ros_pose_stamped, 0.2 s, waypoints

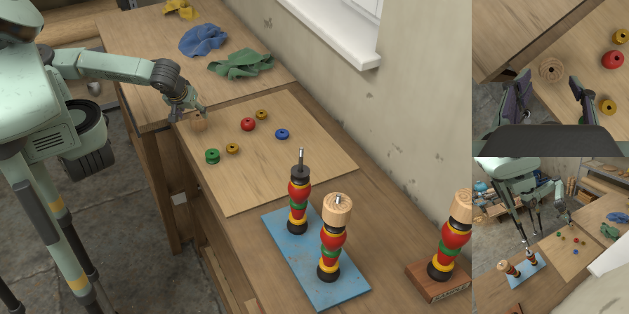R 572 213 92, 35 35 -87, 71 -70 0, 69. Base. Camera 217 -881 953, 30 67 -68, 89 -46 -6
pose: {position: {x: 0.5720, y: 0.2128, z: 0.0917}, orientation: {x: -0.892, y: -0.372, z: -0.238, w: 0.098}}
gripper: {position: 0.0685}
base: {forward: 0.0000, left: 0.0000, turn_left: 0.000}

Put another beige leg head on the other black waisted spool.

pose: {position: {x: 0.5803, y: 0.2192, z: 0.0731}, orientation: {x: -0.892, y: -0.373, z: -0.238, w: 0.098}}
base: {forward: -0.0001, left: -0.0001, turn_left: 0.000}
